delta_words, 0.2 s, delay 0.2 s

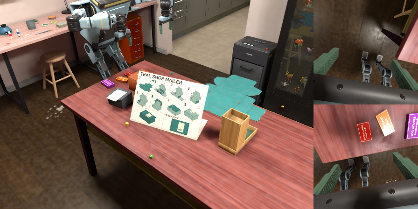R -264 784 1839, 1 100 0, -68 1 -74, 110. L 49 785 2161, 1 100 0, -67 0 -74, 110. Base. Camera 1006, -2 58 82, 100 3 0

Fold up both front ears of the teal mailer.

R right 0 L away 1 B501519477
